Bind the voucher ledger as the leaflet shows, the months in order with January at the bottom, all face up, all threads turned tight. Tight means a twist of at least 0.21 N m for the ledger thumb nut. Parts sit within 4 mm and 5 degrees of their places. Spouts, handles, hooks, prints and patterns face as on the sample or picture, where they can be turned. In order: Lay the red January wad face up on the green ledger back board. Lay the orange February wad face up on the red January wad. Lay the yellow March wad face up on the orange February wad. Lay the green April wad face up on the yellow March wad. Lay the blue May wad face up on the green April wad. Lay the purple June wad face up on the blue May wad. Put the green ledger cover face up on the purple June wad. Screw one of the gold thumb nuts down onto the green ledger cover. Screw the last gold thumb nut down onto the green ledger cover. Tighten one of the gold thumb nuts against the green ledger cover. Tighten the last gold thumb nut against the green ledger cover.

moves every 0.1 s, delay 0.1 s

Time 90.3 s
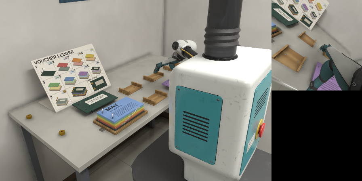C527 R543633558495600499423497563096t515467610i521626610m504627611r488627608l470622587e587595468

B500490500
B501480500
B501470499
B501463499
B502458499
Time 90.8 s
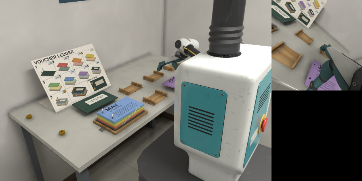C527 R551634568495600499423497563096t515467610i521626610m504627611r488627608l470622587e595595478

B502457499
B502458499
R499496496500500499500 B501463500
B501471500
B501480500
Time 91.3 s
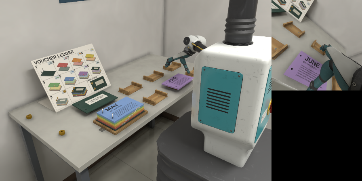C527 R564634585496600499423497564096t515467610i521626610m504627611r488627608l470622587e608595494

B500490500
hold
hold
hold
hold
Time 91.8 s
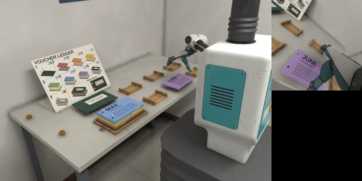C527 R565633585496600499423497564096t515467610i521626610m504627611r488627608l470622587e610595496

hold
hold
hold
hold
hold
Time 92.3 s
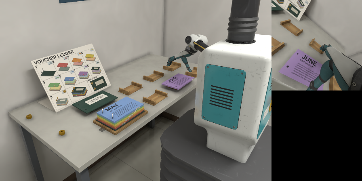C527 R565633586496600499423497564096t515467610i521626610m504627611r488627608l470622587e609595496

hold
R500507498
R500517498
R501528497
R501533497
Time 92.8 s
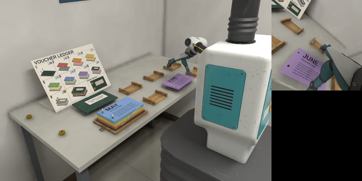C527 R566642586496600499423498564096t515467610i521626610m504627611r488627608l470622587e608597495

R501534497
R500529498
R500521498
R500514498
R500507498
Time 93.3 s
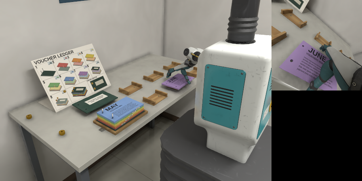C527 R566655585496600499423497564096t515467610i521626610m504627611r488627608l470622587e604601494

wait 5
R501497498
hold
hold
hold
Rt500507506i500489509m500488509r500488509l502490510
Rt500512509
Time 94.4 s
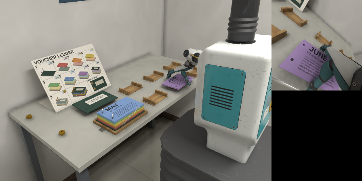C527 R566656585496600499423497564096t515467610i521626610m504627612r488627608l470622587e603601493

Ri500487509m500487509r500488509l501489510
Rt500505504i500498501m500494504r500495503l500495504
Rt501507503i500490504m500496500r500497501l500497502
Rt501522508i499483506m500493500r500495502
Rt502537510i499475507m500489501r500494502
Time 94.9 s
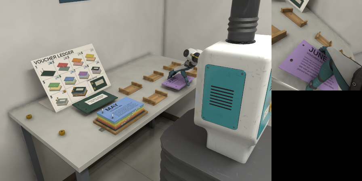C527 R566655585496600499423497564096t515475617i521616618m504615620r488615617l472608600e604601494

Ri499477506
R500493497t500540508i500472508m500485504l499498501
R500483497t499541507m500484504
R494472493t498541507i500471508l499499501
R485466484t498540507
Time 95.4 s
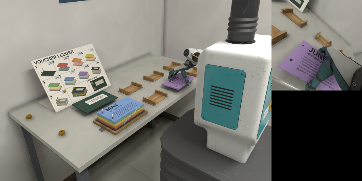C527 R566652585496600499423498564096t516478618i521615620m504613621r487614617l473602604e607600493

R475470474
R468479467t499538507i499474507m500486502
R464488465500501500500t499535508i499475507m500487503r501496501
R463492464t498532507i499476507m501488502
R463492464t498529507i500477507r501496501
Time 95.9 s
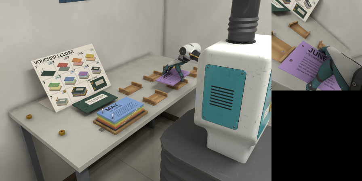C527 R550641571496600500423497564096t515478618i521615620m504613622r488614617l472604603e611606488

R463492464t497526506i500479506m501489502r500497501
R463491464t497523506i500480506m500490502r500498501
R464491464t497521506i499481506
R463491464500500500500t498520506i499482506m500490502
R463491464t498519505m500491502r500497501
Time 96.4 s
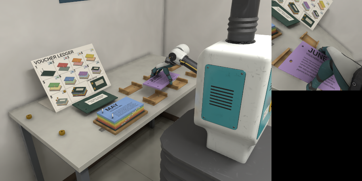C527 R531638554496600500424497564096t514478618i522615620m504614622r488615617l472604603e599618480

R463491464500501500500t499519505i499483506
R464491465t499517505
R463491464
R465492466t498515505
R470492470
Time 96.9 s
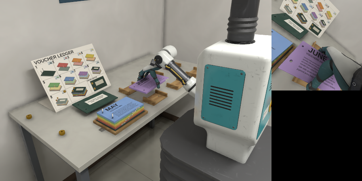C527 R511635536496600500424497565096t515478618i521615619m504614622r488615617l472604603e575626467

R478494477t498515504i500484505m501492501
R487496486t498514504i500485505
R495497493t498513504i499486505
R499497498t498515504i499483506m500491502
Rt499519505i499481506m500490502r500496502
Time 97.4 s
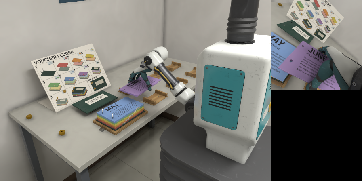C527 R502633528496600500424497565096t514478618i521616619m505614621r488615617l472604603e566627461

hold
Rr500495502
Rt498520505i499480506m501489502r500494502
R500498499t498521506
R500499499i499479507
Rt498522506
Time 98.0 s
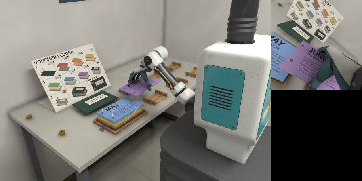C527 R502633528496600499424497565096t515478618i521615619m505614621r488614617l472604603e566627462

hold
Rt498521506i499480506r500495502
Rt498519505i499481506m500491502r500496502
Rt498517505i500483506 B500501500
Rt498516505 B499508500
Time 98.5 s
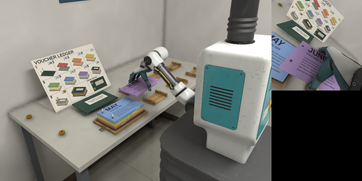C527 R502634528496600499424497565096t515478618i521615620m504614622r487614618l472604603e566627461

Rr501495502 B497521500
Rm501492502 B495534500
R496495493501500499500t498515504i499484505 B494544501
Rt498514504i499485505r500495502 B493549501
Rt498512503 B493549500
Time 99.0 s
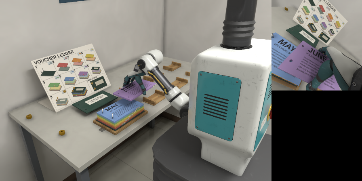C527 R491633512497600500424498565096t515478618i521615619m505614622r488614618l472604603e554627444

Rt497513504i499484506r500494502 B494542500
Rt497515505i499483506 B495532500
Rt497516505i499482506m500491502 B497517500
Rt497516505
Rt498515504i499484505m500492501r500495502
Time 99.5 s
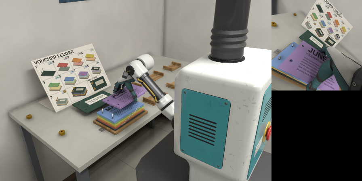C527 R484633499497600500424498565096t515478618i521615620m504614622r488614618l472604603e548627433

Rt498513504i500486505m500493501
Rt497512503
Rt497514504i500484506
Rt497515505i499483506m501492502r501494502
Rt497516505i499482506m501491502
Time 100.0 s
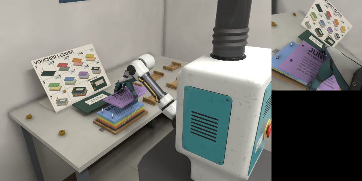C527 R484633500497600500424498565096t515478618i521615620m504614622r488614618l472604603e548627433

Rt497516505
Rt497515504i500484505m500492501r500495502
Rt498514504i500485505m500493501
R499498497t498513504
R495500493500500501500t498514504i499483506m500492502r500494502
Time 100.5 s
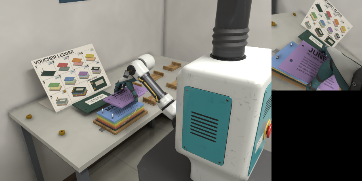C527 R484634500497600500424498565096t515478618i521615619m504614622r488614618l472604603e548627433

R491502488500500502500t498517505i499482506m500491502
R487504484499500503500
R485506482499500503500r501494502
R487508485499500502500
R492507490
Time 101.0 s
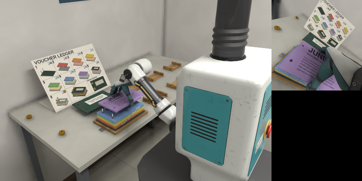C527 R478637494492600498424496565096t515478618i521615619m504614622r488614618l472604603e543629426

R497503495500500501500t497516505
R499500498
hold
hold
Rt498515504i500484505m501493501r500495502
Rt498514504
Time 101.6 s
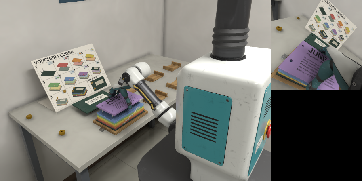C527 R477639493492600498424495565096t515478618i521615620m504614622r488614618l472604603e543629424

hold
Rt497516505i499482506m500491502
R500498497t498520506i499480507m500490502r500494502
R500499497t498521506
R500501498501501499500t498521506
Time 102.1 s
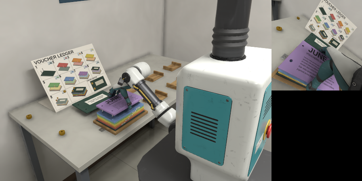C527 R476639492492600498424495565096t515478618i521615620m504613622r488614618l472604603e543629424

R500503499t498518505i500482506m501492502
R500505498500500500500t498516504i500483505m501492501
R500505499t498514504i500484505m501493501r501495501
Rt497512503i499485505m500493501
Rt497515504i499482506m500491502
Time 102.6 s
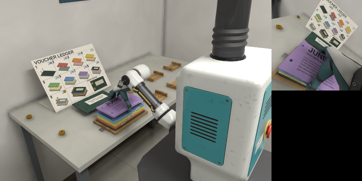C527 R476642492492600498425495566096t515478618i522615619m505614622r488614618l472604603e544630423

Rt498519505i499480506m500490502r500495502
Rt498520506
hold
hold
R500502498
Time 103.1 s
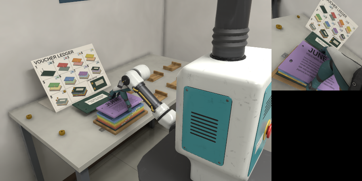C527 R476642492492600498425495566096t515478618i521614620m505614622r488614618l472604603e544630423

R501506498t498520505i499481506
R501508498
R500506499t498518505i499482506m500492502
R500503499
hold
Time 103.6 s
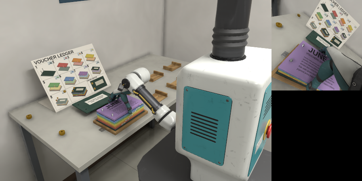C527 R476646492492600498425495566096t515478618i521615619m504614622r488614618l472604603e545631422

hold
Rt502514505i500485505m500493501r500496501
Rt499504502i500495502m500498501r500499500
Rt500499499i500501499m500501499r500501499l500501499
Rt500498498i500503498m500504498r500504498l500503498
R500498498t499496497i500505497m500505496r500505497l500504497
Rt501490492i500510491m500508492r500507494l498518486
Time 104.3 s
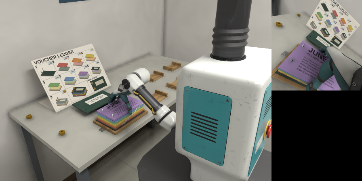C527 R476646492492600498425495566096t515474615i521620617m504619619r488619615l472605602e545631422

Rt499493494i500507494m500508493r500508493
Rt500497497i500503496
R500497499t499501501m500502499r500503498l500504496
R500489499i500499501l500502498
R501478500
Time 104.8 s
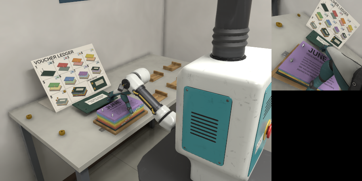C527 R476644492492600498425495566096t515469612i521624611m504625613r488626609l471619590e544631422

R501469505500504500500
R502467512500508499500
R503474519500512497500
R503482524500515496500
R503487527500517496500
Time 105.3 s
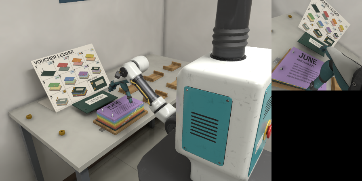C527 R478632500495600499436498577096t515469612i521624612m504625613r488625609l471621589e538625429

R504488526501516496500
R504489523501514497500
R503492517501511498500
R501495510501507499500
hold
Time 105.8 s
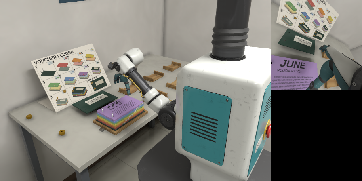C527 R480628511499600500455500589096t515469612i521624612m504625613r488625609l471621589e534619435

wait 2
R500498498
hold
Rt500502502i500498502m500499501
Rt501507505i500492506m500494504r500497503l500499501
Rt501513509i500486510m500488508r500492506l500495505
Rt501516509i500486509m500489508r500491507l501490509
